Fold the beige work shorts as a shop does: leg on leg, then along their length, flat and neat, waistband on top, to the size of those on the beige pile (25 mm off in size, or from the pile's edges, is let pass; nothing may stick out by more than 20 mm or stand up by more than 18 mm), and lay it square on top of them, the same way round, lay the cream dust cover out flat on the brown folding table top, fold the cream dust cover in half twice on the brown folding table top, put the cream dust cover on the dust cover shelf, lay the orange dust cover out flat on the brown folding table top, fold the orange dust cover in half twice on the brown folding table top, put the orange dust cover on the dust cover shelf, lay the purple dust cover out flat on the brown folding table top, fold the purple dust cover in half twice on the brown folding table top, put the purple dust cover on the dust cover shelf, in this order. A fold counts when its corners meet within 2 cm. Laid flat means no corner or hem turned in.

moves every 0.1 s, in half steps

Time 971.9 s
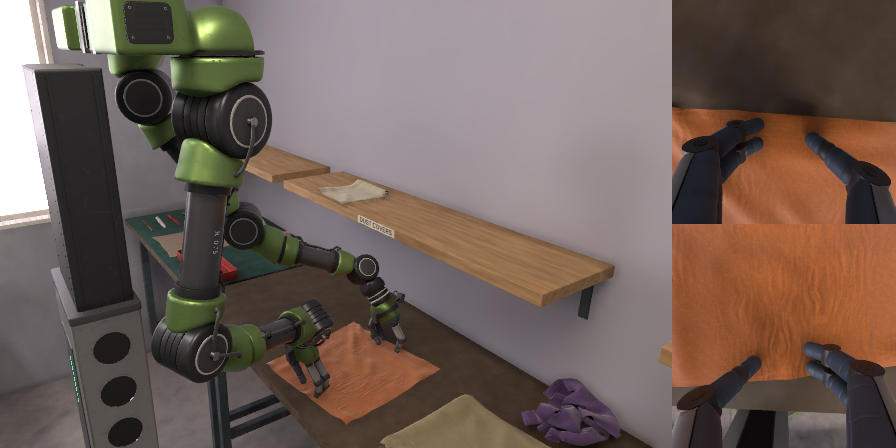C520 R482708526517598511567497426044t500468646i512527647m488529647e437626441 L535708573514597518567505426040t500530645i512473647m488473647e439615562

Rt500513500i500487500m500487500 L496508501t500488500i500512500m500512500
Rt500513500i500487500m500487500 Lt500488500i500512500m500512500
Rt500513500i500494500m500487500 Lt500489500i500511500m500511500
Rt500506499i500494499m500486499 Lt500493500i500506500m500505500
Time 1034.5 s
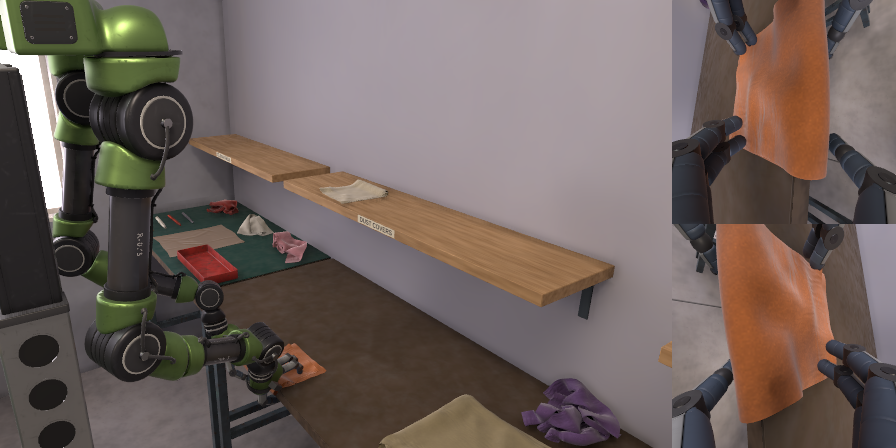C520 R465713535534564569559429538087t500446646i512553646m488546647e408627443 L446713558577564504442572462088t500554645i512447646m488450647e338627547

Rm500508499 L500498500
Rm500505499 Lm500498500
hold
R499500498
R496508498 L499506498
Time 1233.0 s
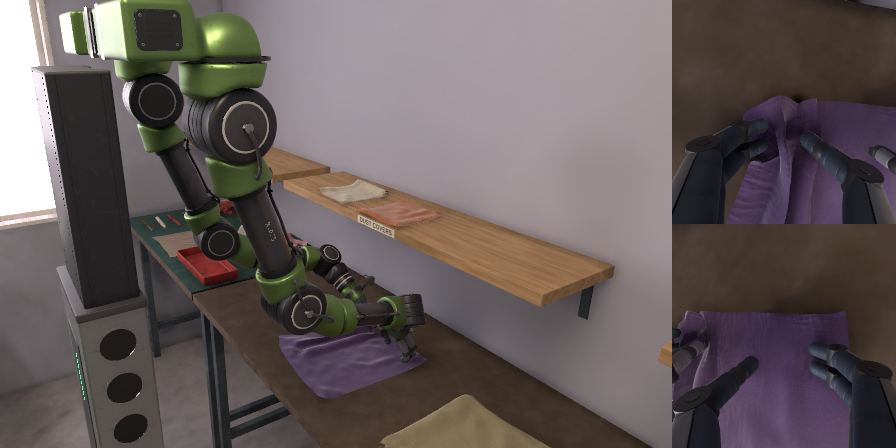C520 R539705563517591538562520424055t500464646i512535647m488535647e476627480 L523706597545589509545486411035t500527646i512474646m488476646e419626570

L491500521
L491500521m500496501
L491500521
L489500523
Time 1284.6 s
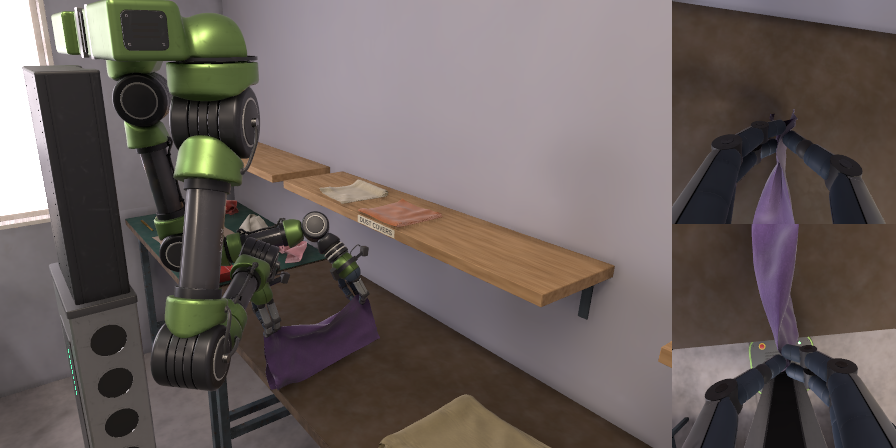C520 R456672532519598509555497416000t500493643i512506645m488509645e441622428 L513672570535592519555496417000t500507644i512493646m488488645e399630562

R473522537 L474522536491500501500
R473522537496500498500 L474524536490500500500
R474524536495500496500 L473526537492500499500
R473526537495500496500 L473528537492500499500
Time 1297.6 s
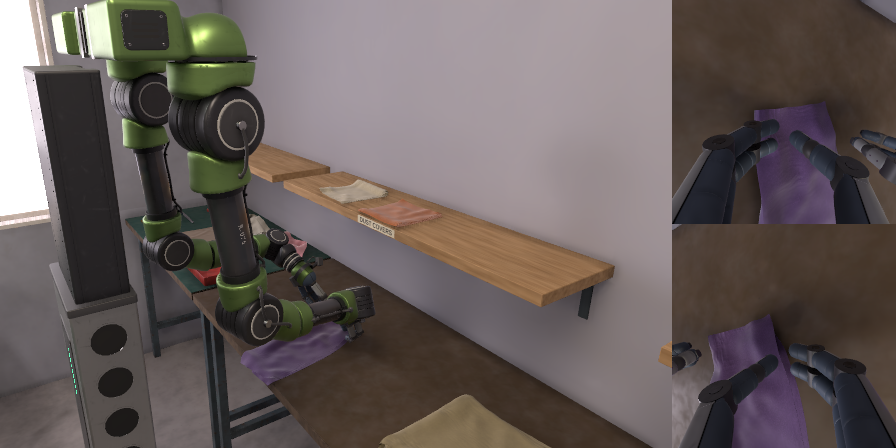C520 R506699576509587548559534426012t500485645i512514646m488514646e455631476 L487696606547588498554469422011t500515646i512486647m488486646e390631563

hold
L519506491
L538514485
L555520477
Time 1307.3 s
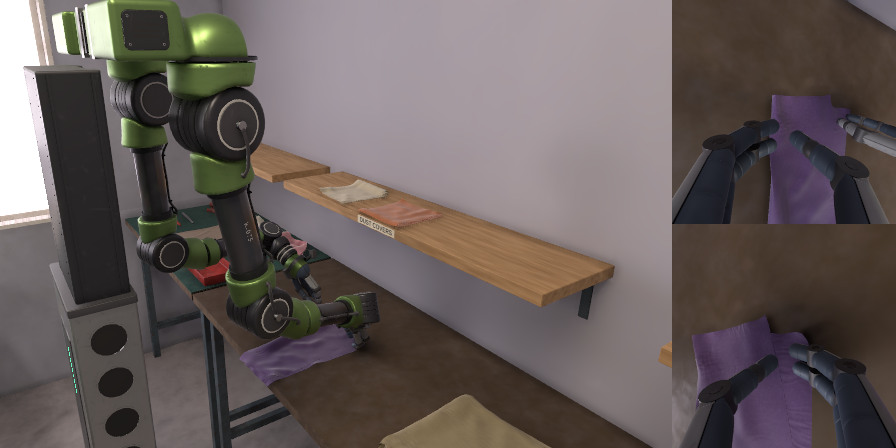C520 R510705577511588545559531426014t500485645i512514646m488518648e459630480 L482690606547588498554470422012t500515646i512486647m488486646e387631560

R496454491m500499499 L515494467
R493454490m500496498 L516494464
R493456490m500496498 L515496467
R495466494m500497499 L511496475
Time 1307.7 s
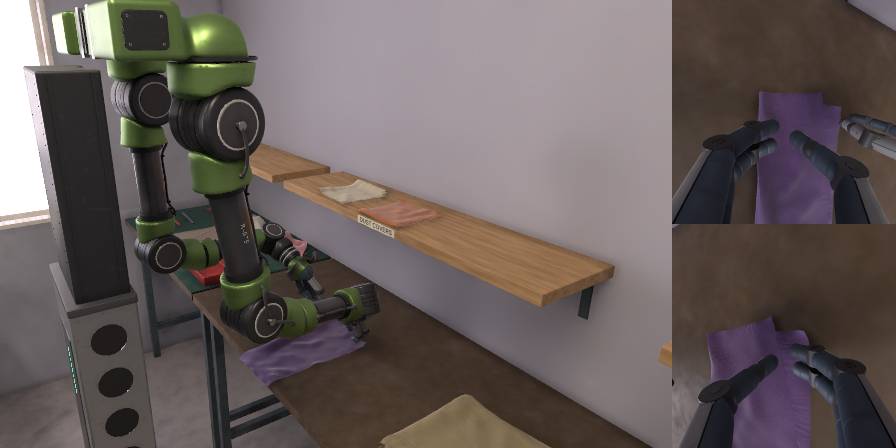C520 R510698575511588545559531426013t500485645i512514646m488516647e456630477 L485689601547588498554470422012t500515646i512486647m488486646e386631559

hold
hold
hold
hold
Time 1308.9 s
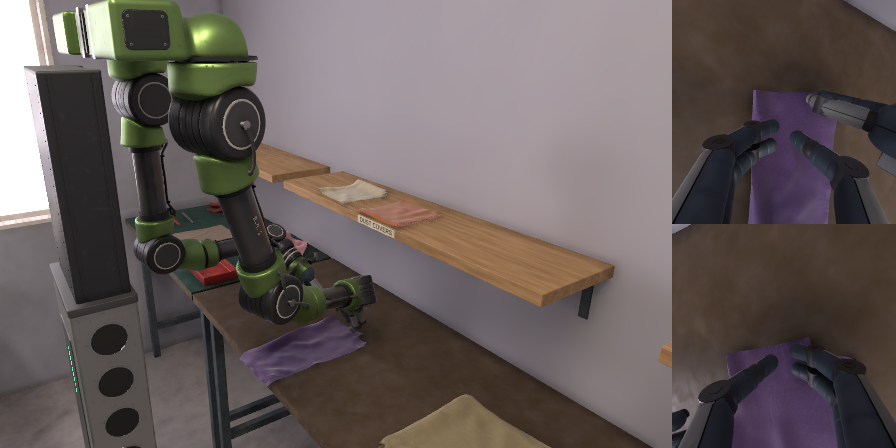C520 R509702592511589545559531426012t500485645i512514646m488514646e464627489 L486689599547588498554470422012t500515646i512486647m488486646e385631559

R498526501
R498526501
R500518497
R502510489
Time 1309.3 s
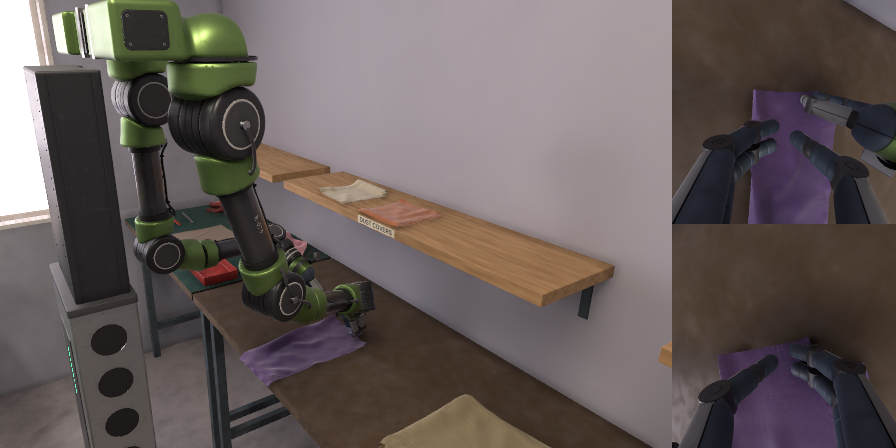C520 R509706592511588546559531426012t500485645i512514646m488514646e465627491 L486689599547588498554470422012t500515646i512486647m488486646e385631559

R503504483
R504500478
R504500478
R504500478
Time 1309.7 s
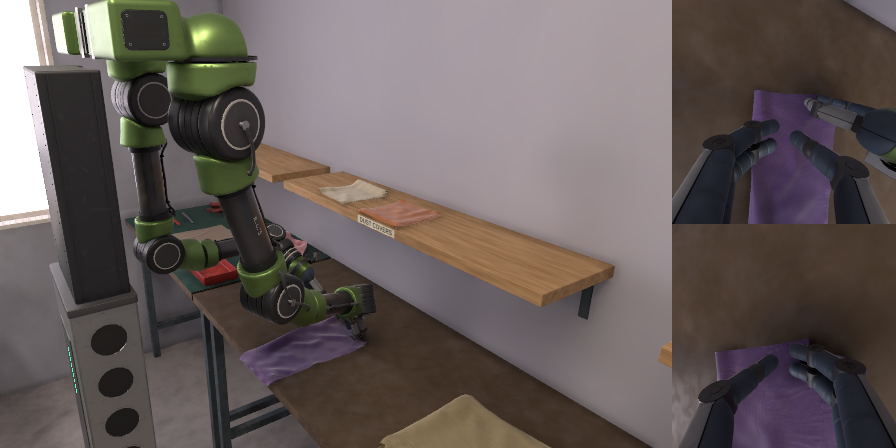C520 R510706589511588546559531426012t500485645i512514646m488513646e464627489 L486689599547588498554470422012t500515646i512486647m488486646e385631559

R505500479
R505500479m500502501
R502498479
R502498479
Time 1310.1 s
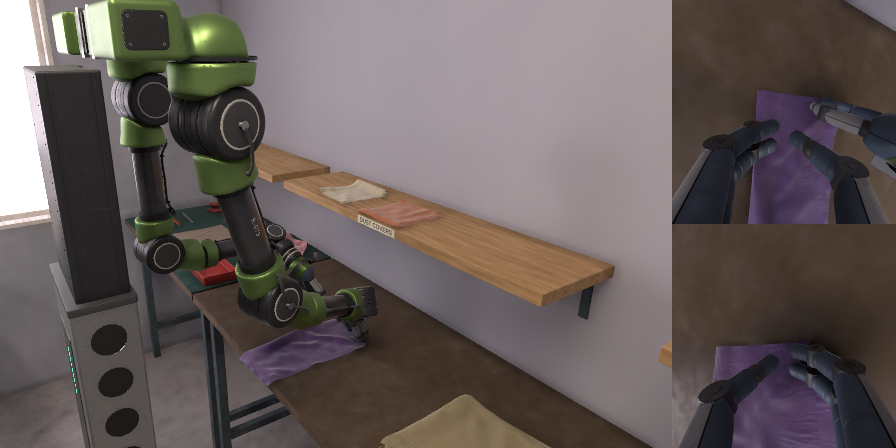C520 R510706586511588546559531426012t500485645i512514646m488513646e464628487 L486689599547588498554469422012t500515646i512486647m488486646e385631559

R502498479m500503501
R505500479m500503501
R504500478m500503501
R502500479
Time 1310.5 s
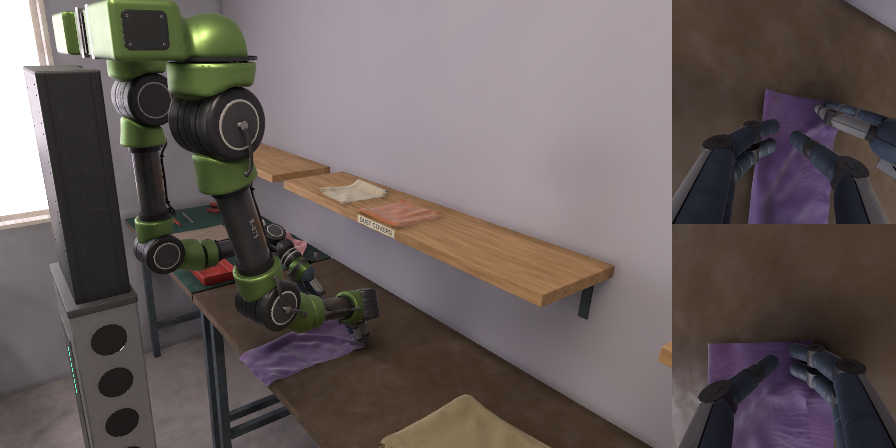C520 R511706583511588546559531426012t500485645i512514646m488513646e463628485 L486689599547588498554470422012t500515646i512486647m488486646e385631559

R502500479
R503500480
hold
R501500492
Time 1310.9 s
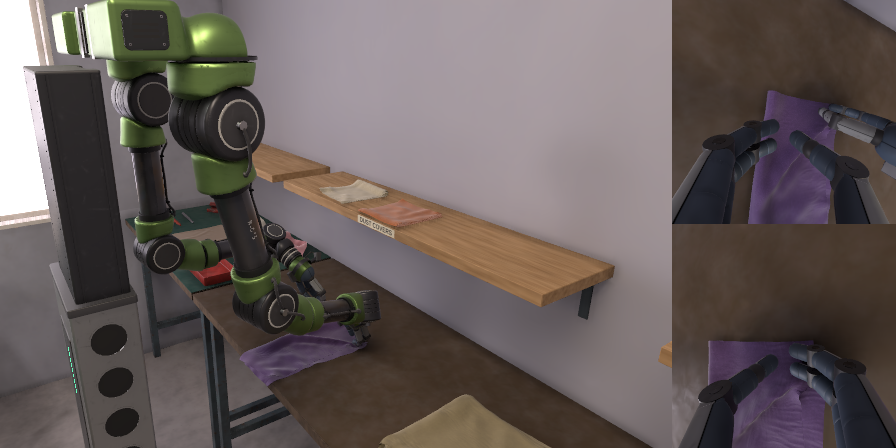C520 R511706581511588546559531426012t500485645i512514646m488513646e462629483 L486689599547588498554470422012t500515646i512486647m488486646e385631559

hold
Rm500504501
Rm500504502
hold
R499496498
R498482497
R498468497
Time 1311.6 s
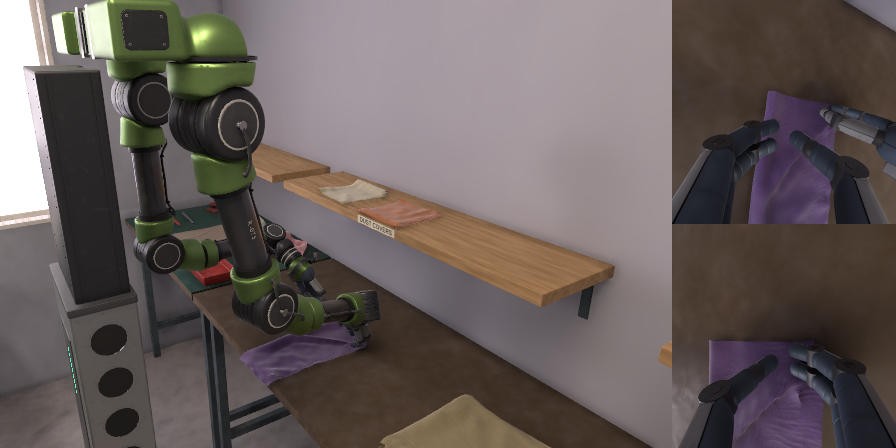C520 R511706580511588546559531426013t500485645i512514646m488515647e461629483 L486689599547588498554470422012t500515646i512486647m488486646e385631559

R496454495m500502500
R493448493m500498499
R466454477 L488496497
R439464460m500498499 L479492495
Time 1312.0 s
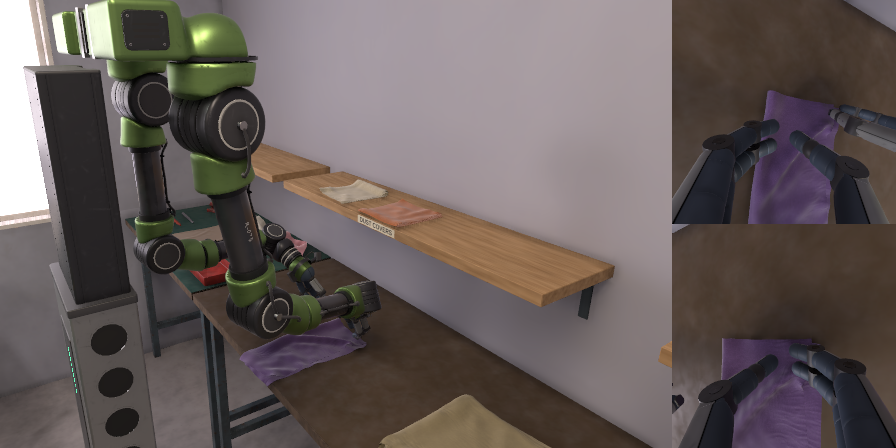C520 R510699579511588546559531426013t500485645i512514646m488515647e458630480 L486689599547588498554470422012t500515646i512486647m488486646e385631559

R416472445 L470490492
R405474438 L465488493
R401476436 L464488491
R407478439 L465488493
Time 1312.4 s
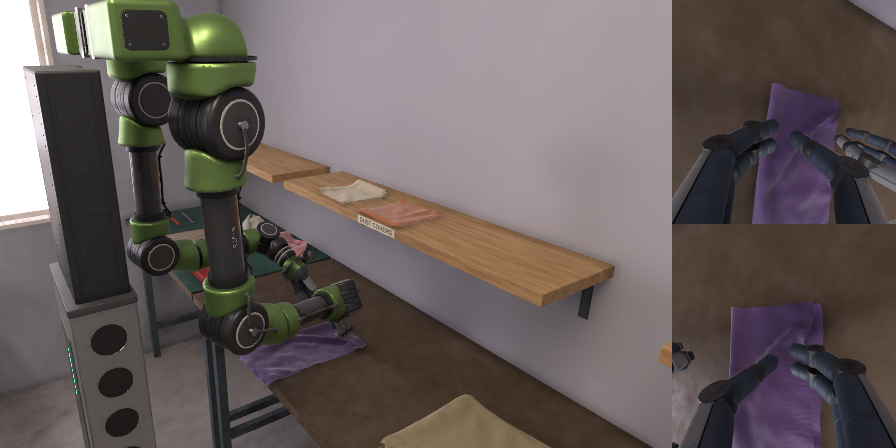C520 R496695571512588546559531426012t500485645i512514646m488514647e447631467 L481687598547588498554469422012t500515646i512486647m488486646e382631556

R431486456 L476490495
R461492474
L493498497
R495498496
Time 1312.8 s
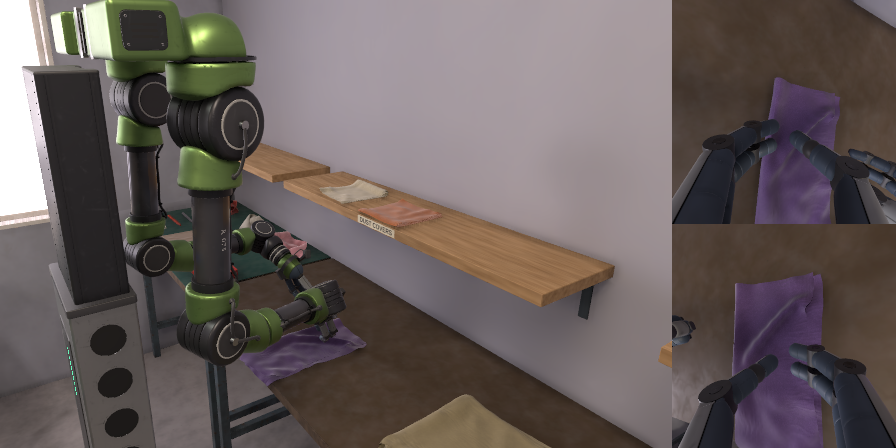C520 R488693565512588546559531426012t500485645i512514646m488514647e441631460 L478686598547588498554469422012t500515646i512486647m488486646e380631554

hold
hold
hold
hold
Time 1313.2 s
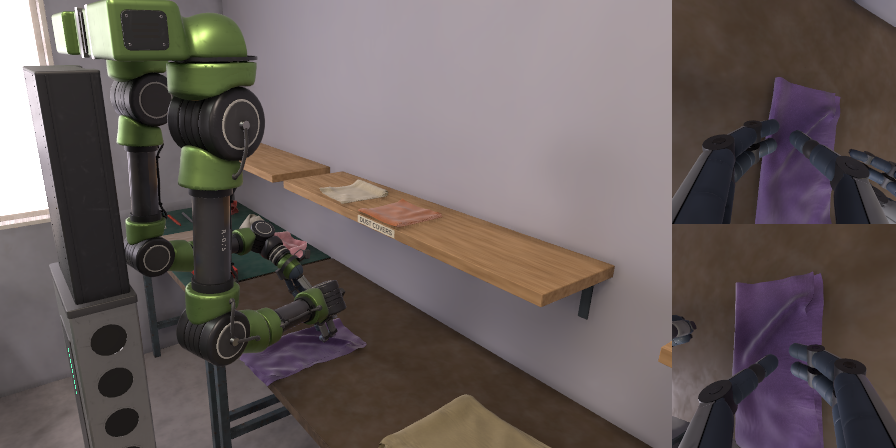C520 R488693565511588546559531426012t500485645i512514646m488514647e441631459 L478686598547588498554470422012t500515646i512486647m488486646e380631554

hold
R497500500 L497500500
hold
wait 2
R515510514
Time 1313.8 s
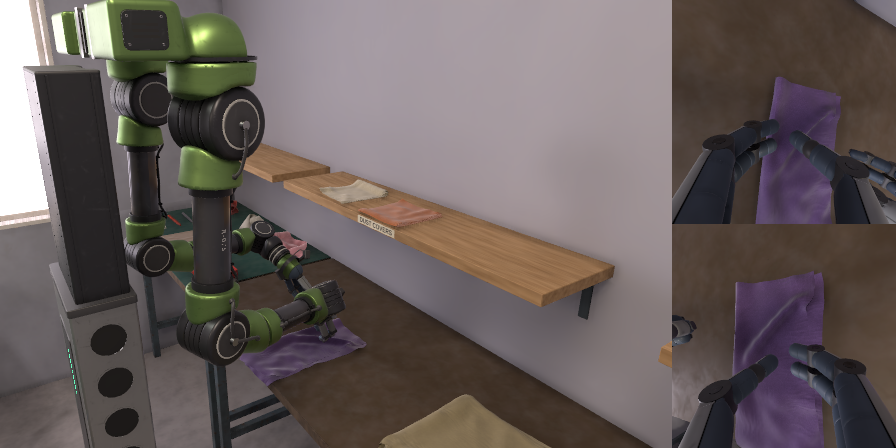C520 R488693565511588546559531426012t500485645i512514646m488514647e441631459 L477686598547588498554470422012t500515646i512486647m488486646e380631554

R533524533
R548534549
R550540552 L500498500
R538536539
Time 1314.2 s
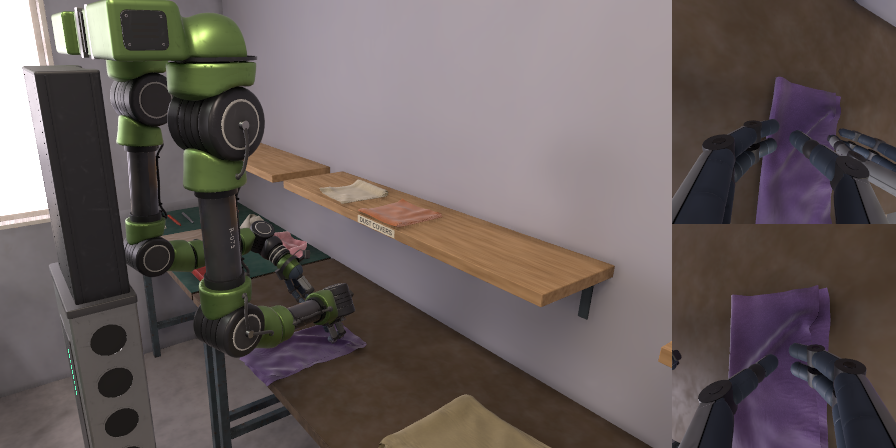C520 R495698572511588546559531426012t500485645i512514646m488514647e447631467 L478686598547588498554470422012t500515646i512486647m488486646e380631554

R521532522
R507528507
R501528502
R500528500
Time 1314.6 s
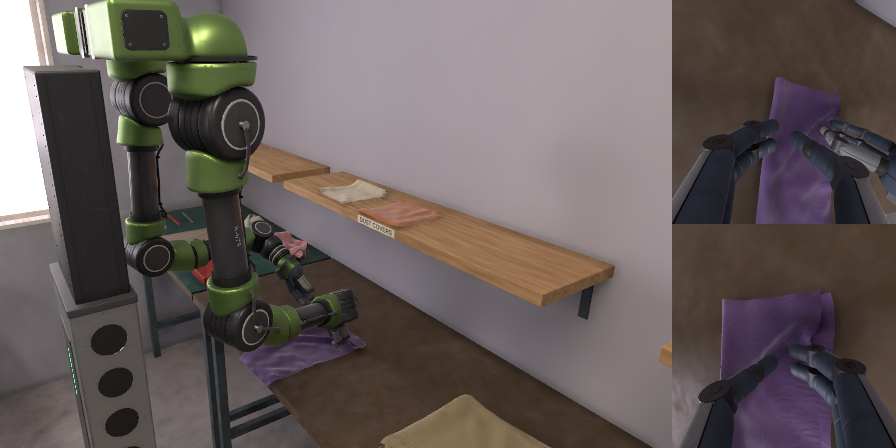C520 R496703574511588546559531426012t500485645i512514646m488514647e450631471 L477686598547588498554470422012t500515646i512486647m488486646e380631553

R501526502
R502518496
R501510492
R501502484
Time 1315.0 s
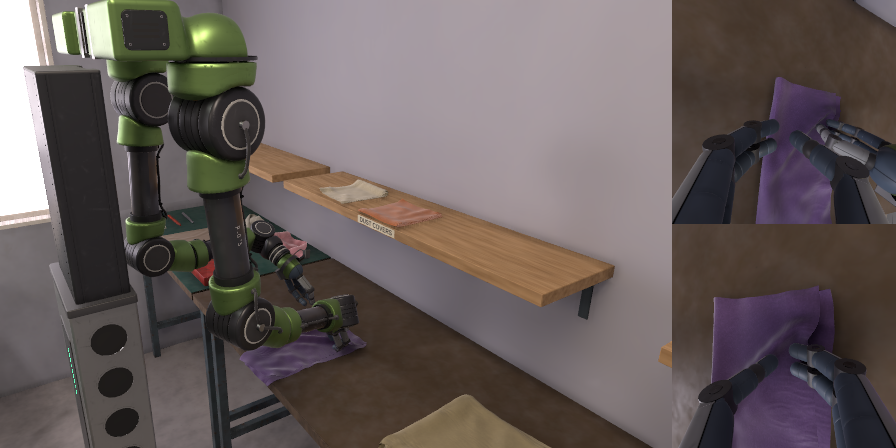C520 R497706574511588546559531426012t500485645i512514646m488513646e451631472 L478686598547588498554470422012t500515646i512486647m488486646e380631554

R499500481
R499500481
R501500482
R501500482
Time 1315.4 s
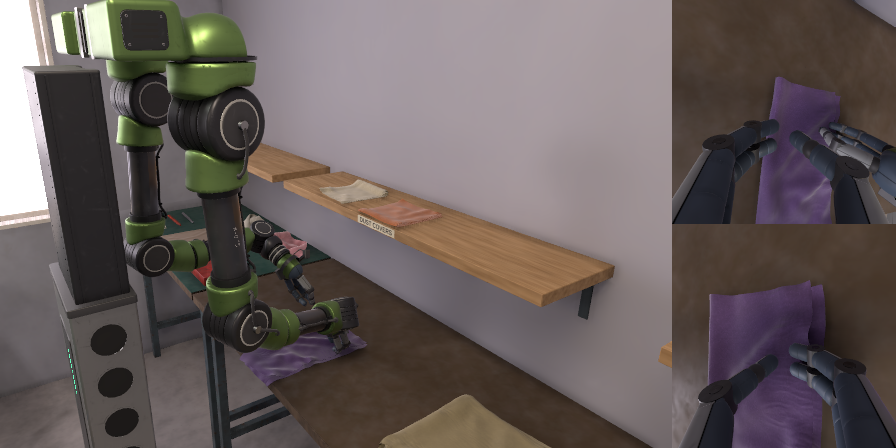C520 R497706571511588546559531426012t500485645i512514646m488513646e450631471 L477686598547588498554470422012t500515646i512486647m488486646e380631554

R501500482
R500500480
R500496483m500502501
R499484486
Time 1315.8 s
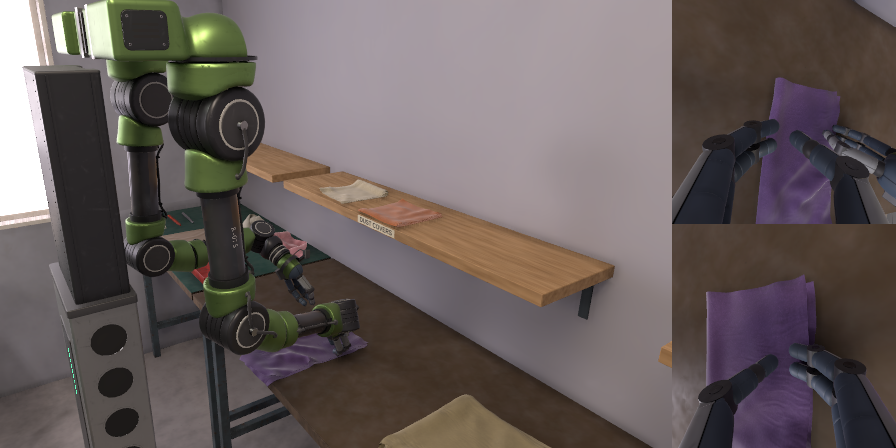C520 R497706569511588546559531426012t500485645i512514646m488513646e449631469 L477686598547588498554470422012t500515646i512486647m488486646e380631554

R500470490m500503501
R500460493m500501500
R498454494
R496454495m500499500
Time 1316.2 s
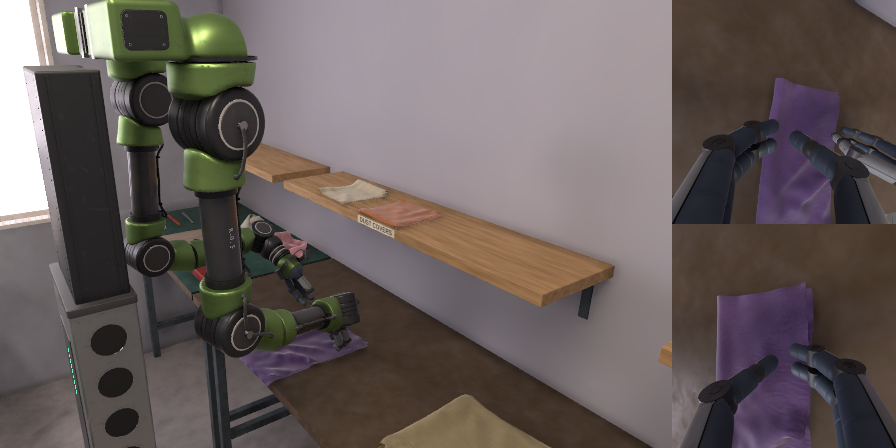C520 R497700567511588546559531426013t500485645i512514646m488515647e447631467 L477686598547588498554470422012t500515646i512486647m488486646e380631554

R496454495
R498466497
hold
hold
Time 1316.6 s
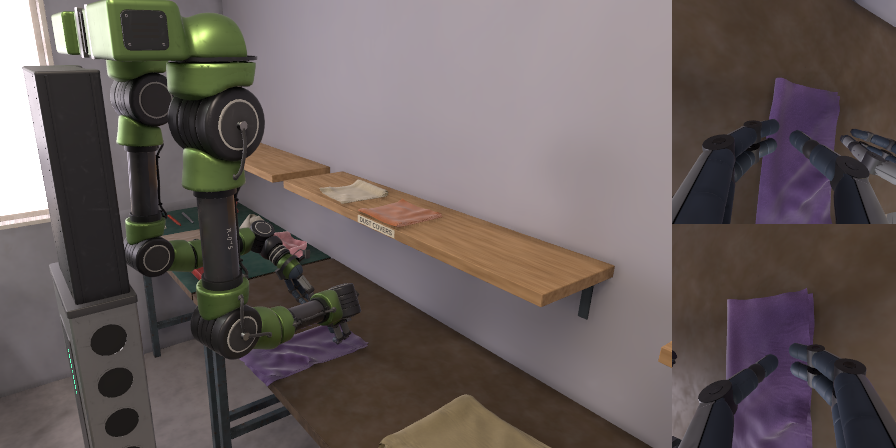C520 R497695567511588546559531426012t500485645i512514646m488514647e446631466 L477686598547588498554470422012t500515646i512486647m488486646e380631554

hold
hold
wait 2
R493494487495490489500t500492500i500508500m500508500 L491498491511510502500t500509500i500491500m500492500
R488490477488480479500t500483500i500517500m500517500 L484496485522522504500t500517500i500483500m500484500
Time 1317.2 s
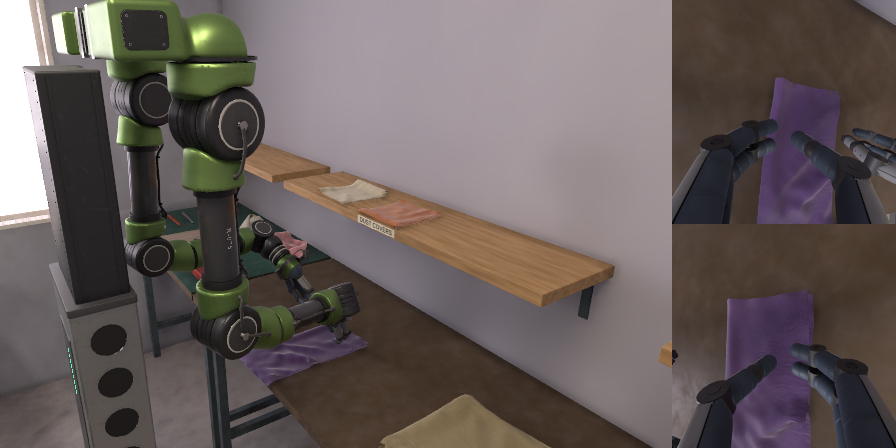C520 R497695566512589545562528427020t500481646i512518646m488518647e445631465 L477686598546589499553472420020t500519646i512482647m488482646e380631553

R482486469482470471500t500476500i500524500m500523500 L479496478532532507500t500524500i500477500m500476500
R480486465480466470500t500476500i500525500m500525500 L477494475535536507500t500524500i500475500m500475500
R479486464479464468500 L476496473536536509500
R477486462481464467500 L477496475536536509500
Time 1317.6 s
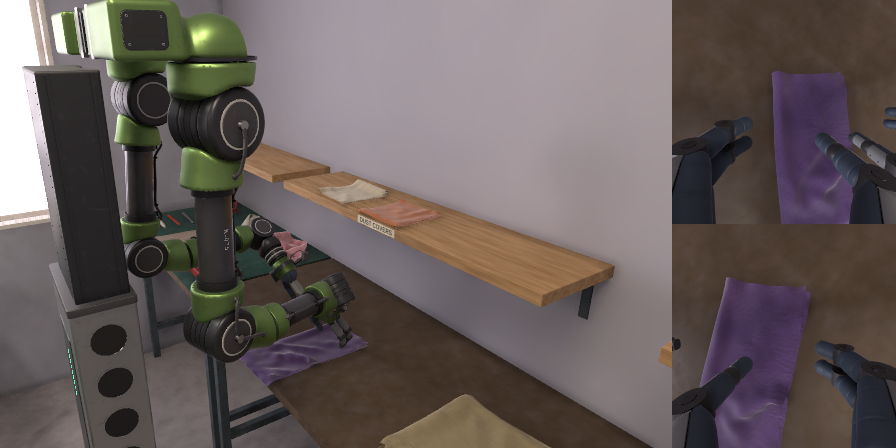C520 R494693561520590538577510437071t500456646i512543647m488543647e443631463 L474686594544590507537490408071t500545646i512457647m488456646e377630552

R479484464480466465500 L477494475536536509500
R479484464480466465500 L477494475536538509500
R479484464478466466500t500499500 L475494476536538509500
R479486464479466468500 L474494474536538509500
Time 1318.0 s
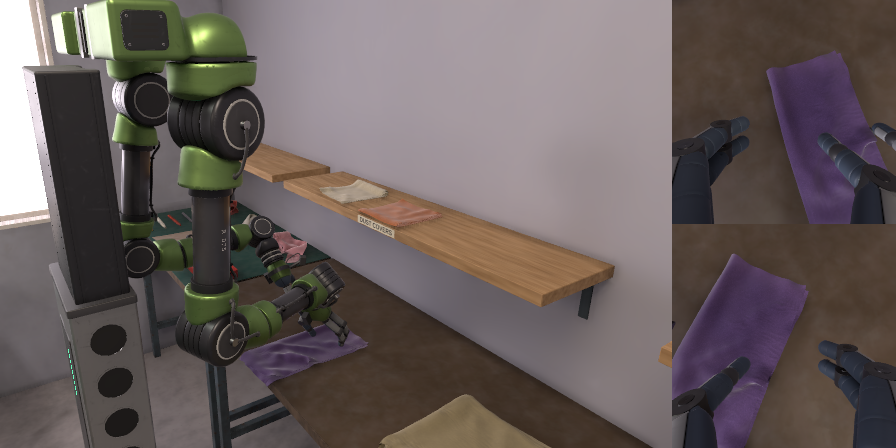C520 R491691555530589533587488453075t500454646i512545647m488545647e441631458 L470685591542589517518510402075t500546646i512455647m488455646e373630550

R479486461479466468500 L474494474536536509500
R479488461479466468500 L474494474536536509500
R479488461478464466500 L474494474536536509500
R479488464481464467500 L474496474536538506500
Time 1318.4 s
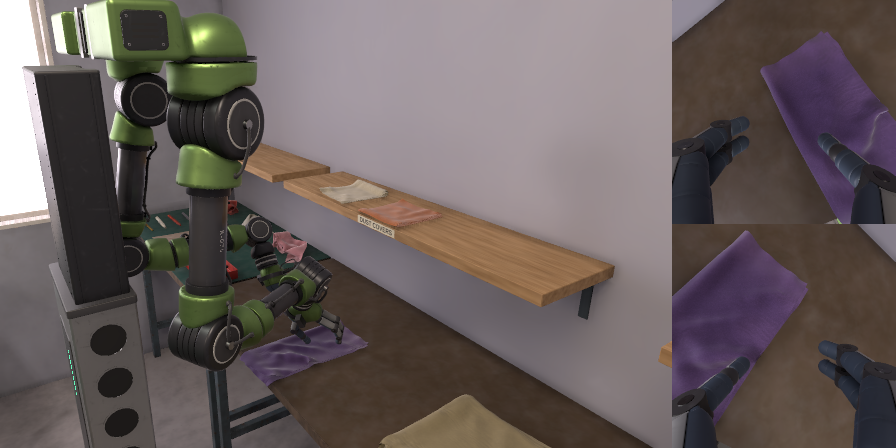C520 R488689549540587530591468473075t500454646i512545647m488545647e439630454 L466684587542587526497529404075t500546646i512455647m488454646e367629549

R478494466488466467500 L476502470534538500500
R475502469495466469500 L478508466533538494500
R474506472500466470500 L479512461529538489500
R473508470504464472500 L481514460527538486500
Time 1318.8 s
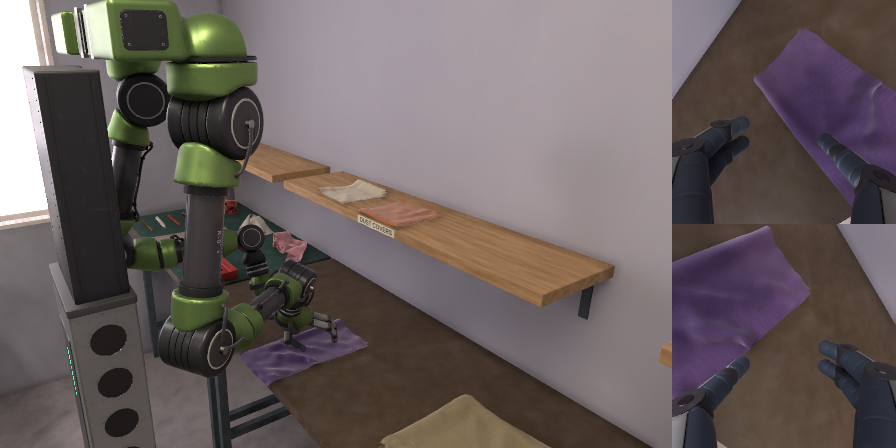C520 R485689545548580535587452491075t500454646i512545647m488545647e437628447 L463685582551581531480546414075t500546646i512455647m488454646e359627549

R474510472506464471500 L479516458525538484500
R474510472506464471500 L481518460527538483500
R476512473508466470500 L479518461527538483500
R474512474506466471500 L479518461527538483500
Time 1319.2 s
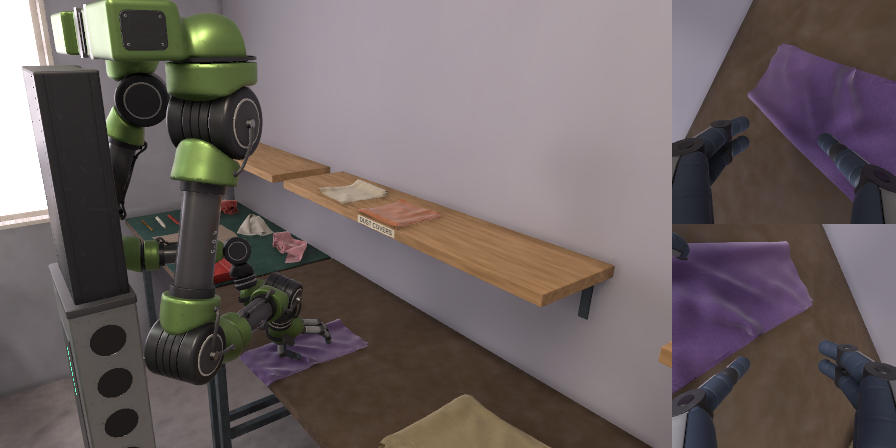C520 R481690541552571548579439505075t500454646i512545647m488545647e435625437 L461688576564571530468560427075t500546646i512455647m488454646e350623549

R474512474507466473500 L479518461525538484500
R476512473506464471500 L481518460525538484500
R476512473506464471500 L482518461525538484500
R476512473506464471500 L482518461527538483500
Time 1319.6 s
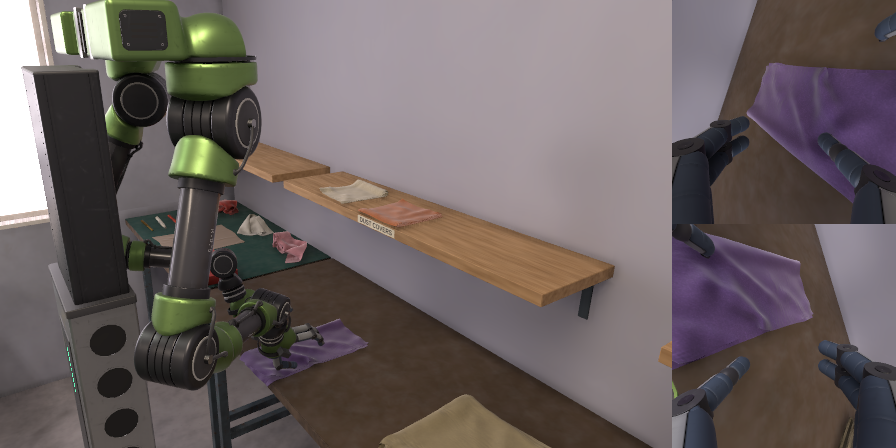C520 R477692537552561560566427517075t500454646i512545647m488545647e434622429 L458690570575561525460572444075t500546646i512455647m488454646e342620552

R476510473507464473500 L479518461527538483500
R477512472507466473500 L479518461527538483500
R476510473507466473500 L479518461525538484500
R477510475507466473500 L483518463524536485500
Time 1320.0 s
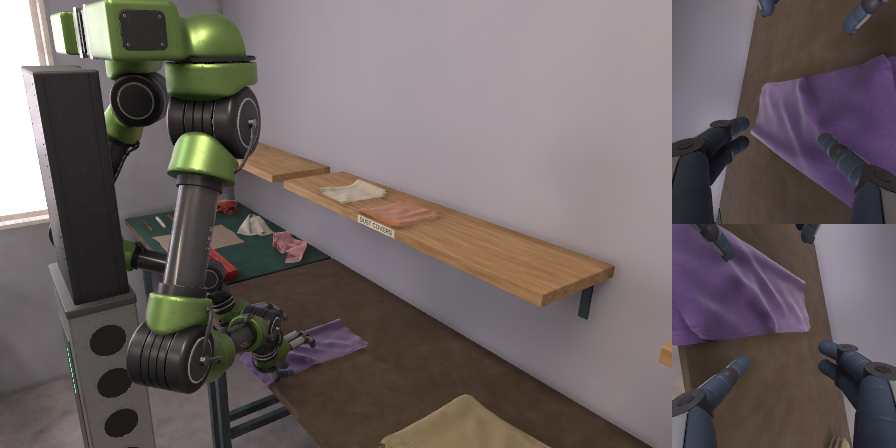C520 R473694533548551572550417525075t500454646i512545647m488545647e434618422 L455693563585551517458583463075t500546646i512455647m488454646e336617558

R483508480505476479500 L487512472518528487500
hold
R496502495501494494500
hold
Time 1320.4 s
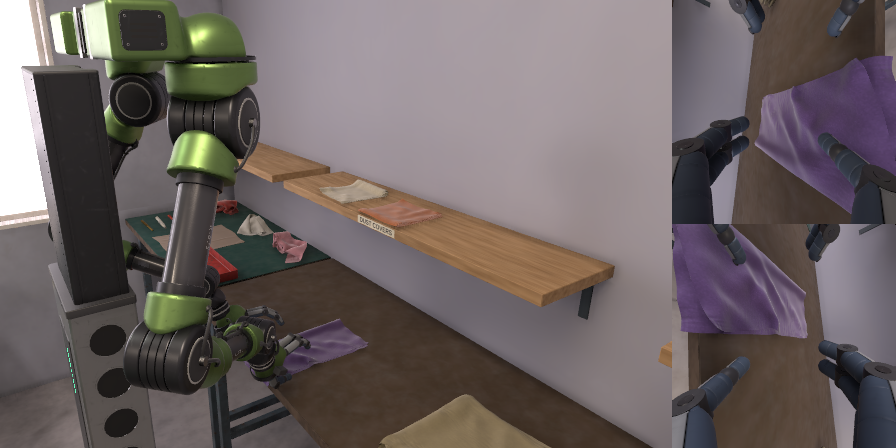C520 R472694531545546576542413527075t500454646i512545647m488545647e435616418 L454694560588546511459587473075t500546646i512455647m488454646e335616562

hold
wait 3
R501500502 L501502502
R504500502 L502502503
hold
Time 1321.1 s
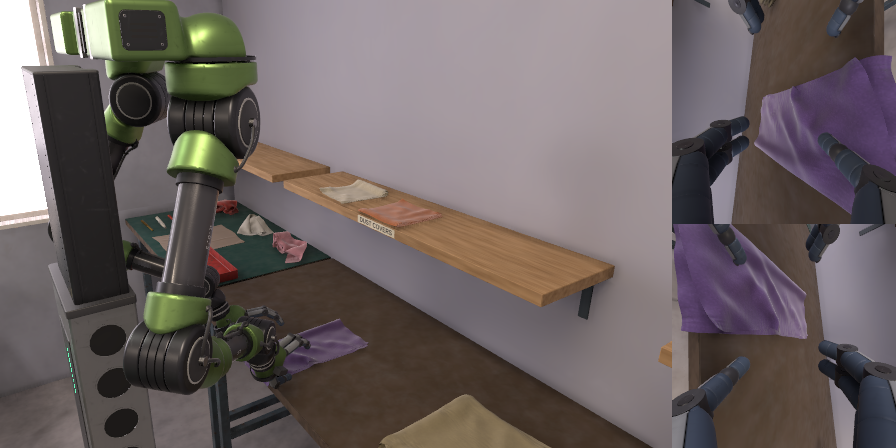C520 R472694531545546576542413528075t500454646i512545647m488545647e435616418 L454694560588546511459587473075t500546646i512455647m488454646e335616561

hold
hold
hold
B497502500
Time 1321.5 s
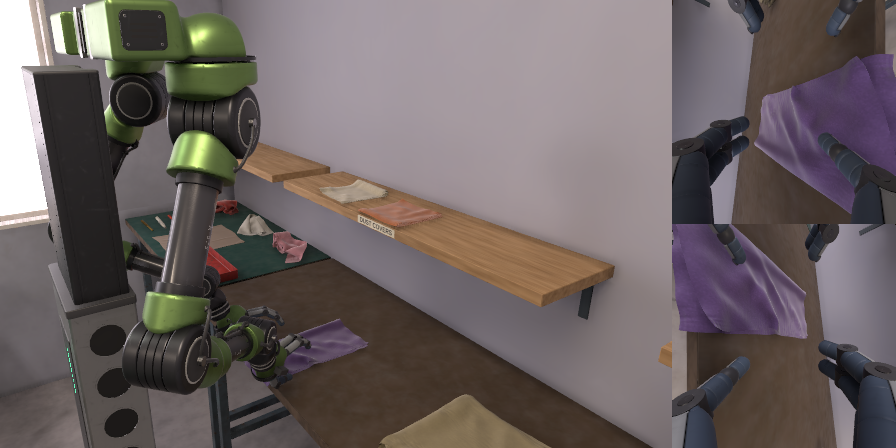C520 R472694532545546576542413528075t500454646i512545647m488545647e434616419 L454694561588546511459587473075t500546646i512455647m488454646e335616561

B486507500
B472515500
B460521500
B454524500
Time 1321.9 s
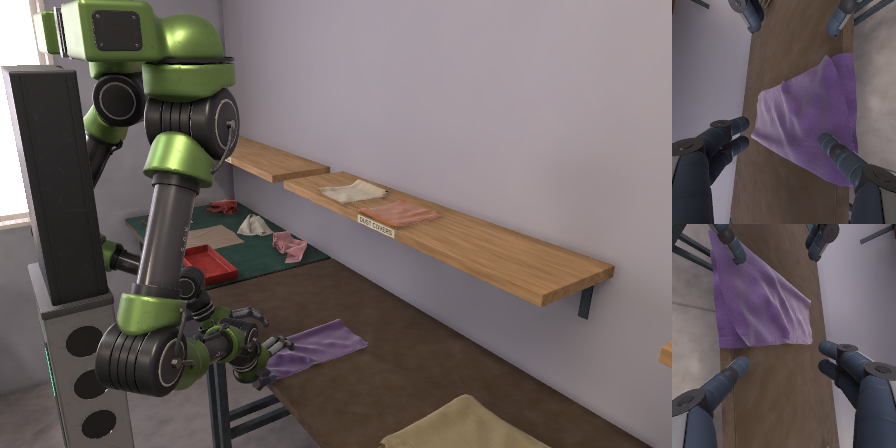C520 R459695530545546576542414528075t500454646i512545647m488545647e423616417 L440695559588546511458587473075t500546646i512455647m488454646e323616560

B454524500
R498500501 B460521500
B471515500
B486507500
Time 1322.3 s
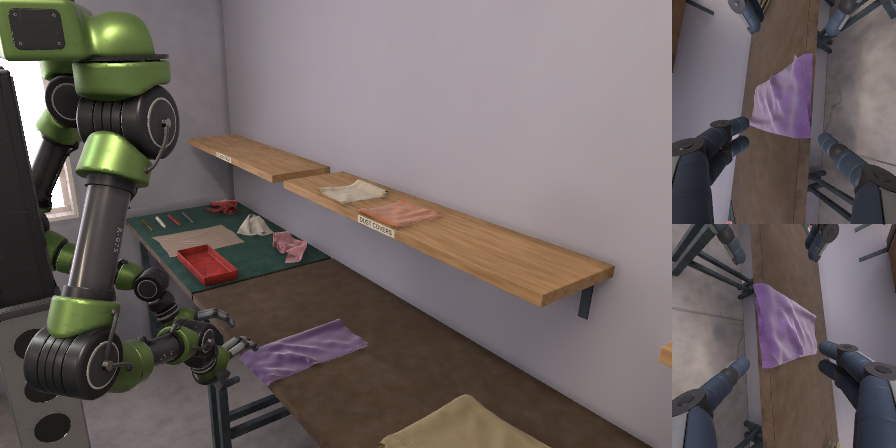C520 R439694528545546576541413528075t500454646i512545647m488545647e403616416 L421694557589545511459587473075t500546646i512455647m488454646e304616558

hold
hold
hold
hold
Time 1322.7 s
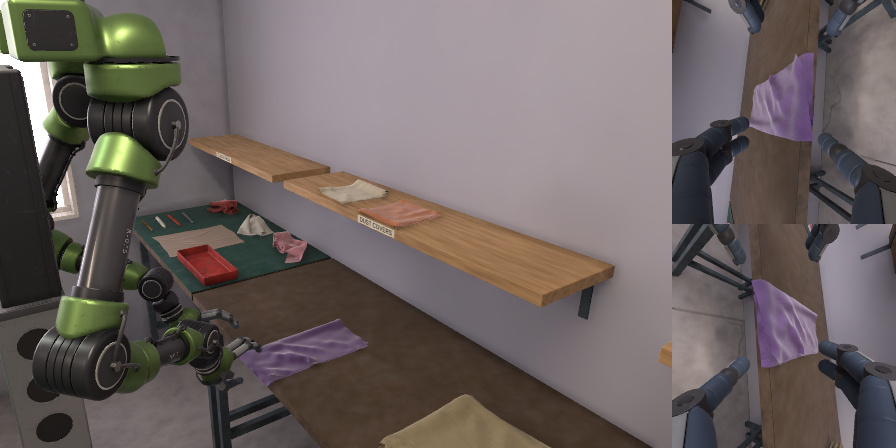C520 R442695529545546576542414528075t500454646i512545647m488545647e403617416 L424695558588546511458587473075t500546646i512455647m488454646e304616558

L492498499500500500500
hold
hold
hold
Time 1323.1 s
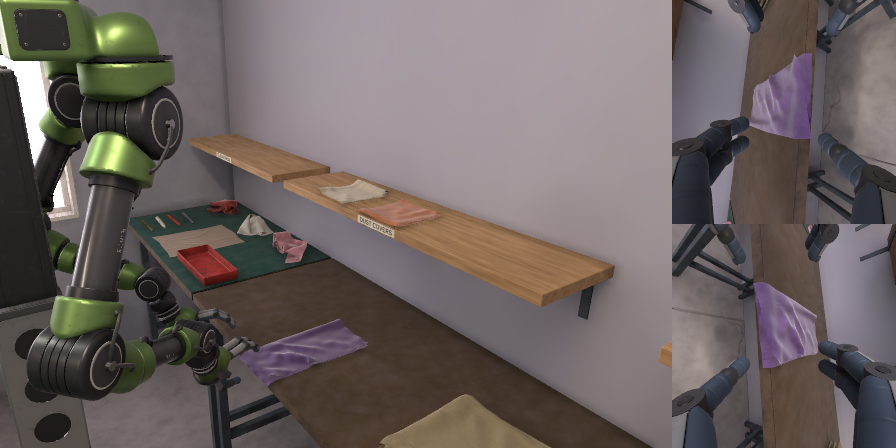C520 R440694528545546576542413528075t500454646i512545647m488545647e403616415 L422694557588546511458587473075t500546646i512455647m488454646e303616558

hold
R503518500502500496500 L503518498502500496500
R501536502506500491500 L502534496506500491500
R500550503507500490500 L501550494507500490500
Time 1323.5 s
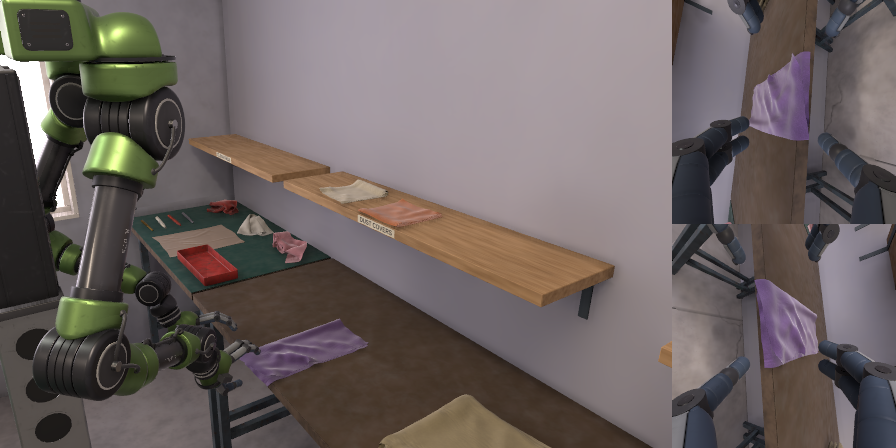C520 R441698528546544577539412526075t500454646i512545647m488545647e404617416 L423697557589544512461588474075t500546646i512455647m488454646e304616559

R501554502509500489500 L505554494508500487500
R502556503509500489500 L507558493508500487500
R502558503509500486500 L506558491508500487500
R501558502509500486500 L506558491509500489500
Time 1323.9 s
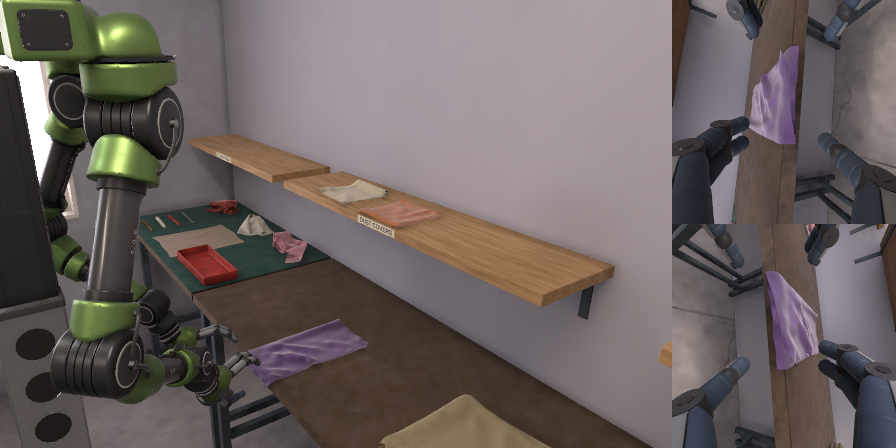C520 R441706529549537579533408522075t500454646i512545647m488545647e408619419 L424706556592536514467592478075t500546646i512455647m488454646e309619564

R500554503508500487500 L503554490509500489500
R498540501 L503538493
L501522494
R500508500502498499500
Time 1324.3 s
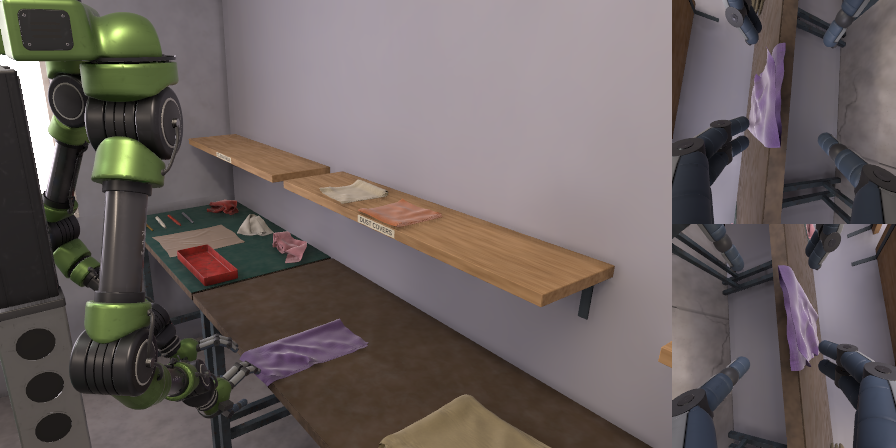C520 R441712529551532580529406519075t500454646i512545647m488545647e412621423 L425712555594532515471594481075t500546646i512455647m488454646e315621568

hold
hold
R499500498500500500500
hold
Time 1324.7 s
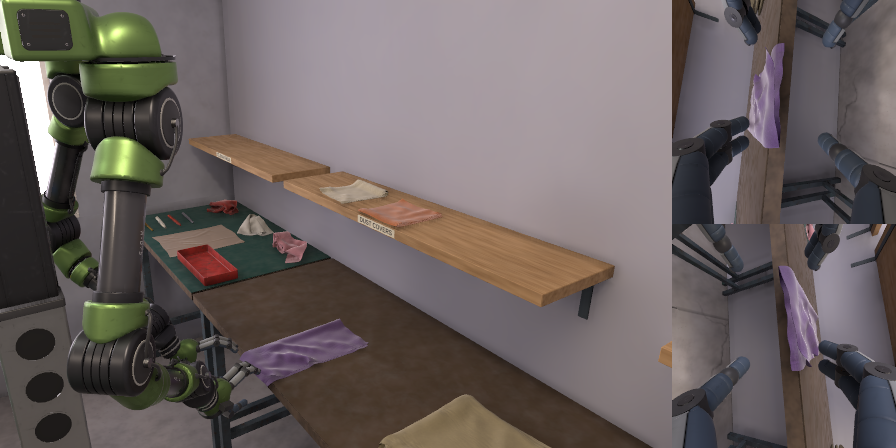C520 R441712529550531580529406519075t500454646i512545647m488545647e411622423 L424712555594532515471594481075t500546646i512455647m488454646e315621569

hold
R500500500
hold
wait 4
R517500513502500499500 L510500507500500497500
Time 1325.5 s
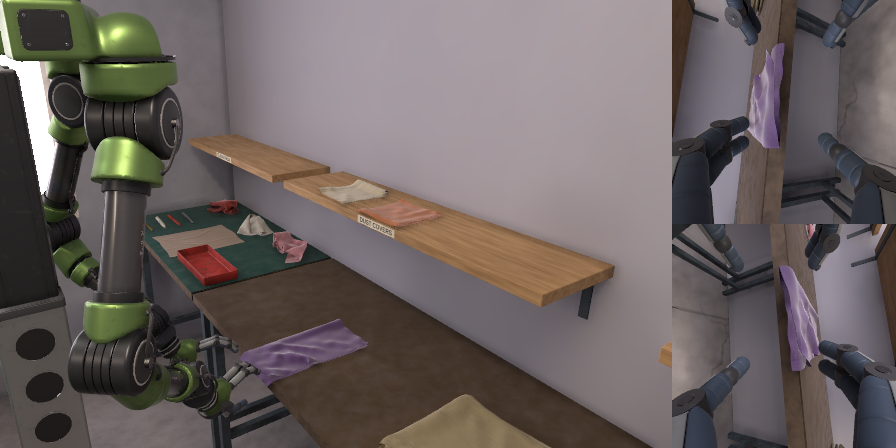C520 R441712529550532580529406519075t500454646i512545647m488545647e412622423 L424712555594532515471594481075t500546646i512455647m488454646e315621569

R532502524502500496500 L521500515502500496500
R546502533 L532502521504500495500
R553500536504500495500 L535502524504500495500
R553502536 L528502519
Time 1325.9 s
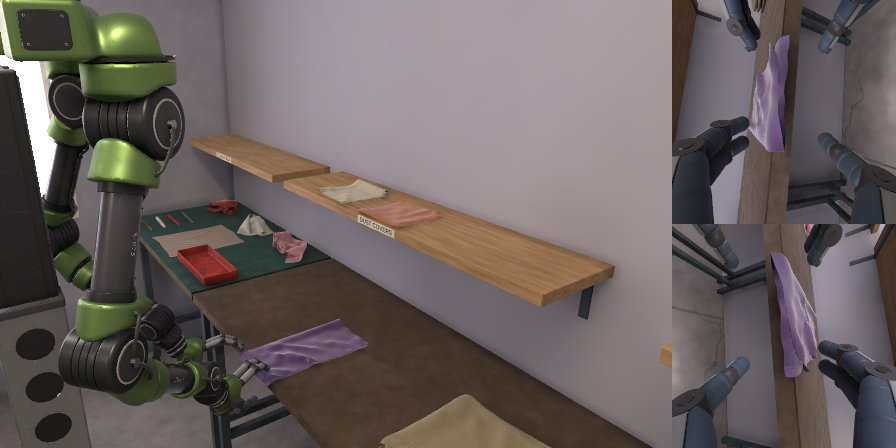C520 R448713534551529581527405517075t500454646i512545647m488545647e406623428 L429712558594529515473595483075t500546646i512455647m488454646e316623563

R552504534
R548506532
R543508528
R532514521
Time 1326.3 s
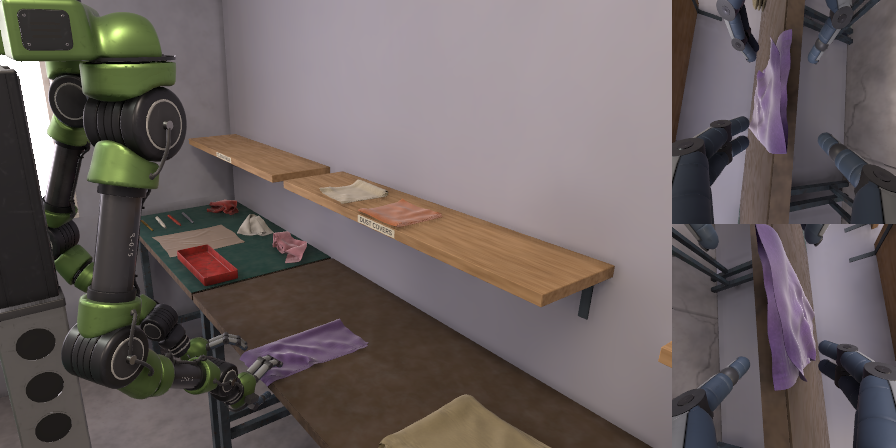C520 R456714539551528581526405517075t500454646i512545647m488545647e403626436 L430713559594529516474595483075t500546646i512455647m488454646e318623561

R520520510
R511524505
R506524501
R503520500
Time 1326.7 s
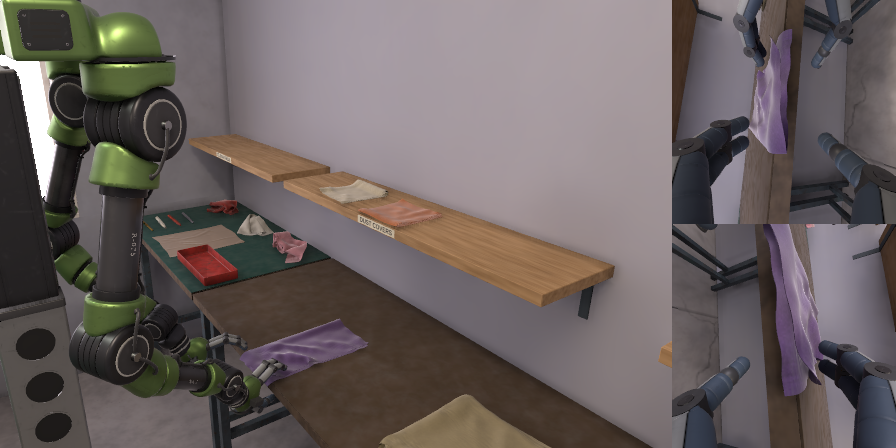C520 R458717540551528581526405517075t500454646i512545647m488545647e403627440 L430713559594529516474595483075t500546646i512455647m488454646e318623561

R501516502
R500514500
R500512500
R498510497
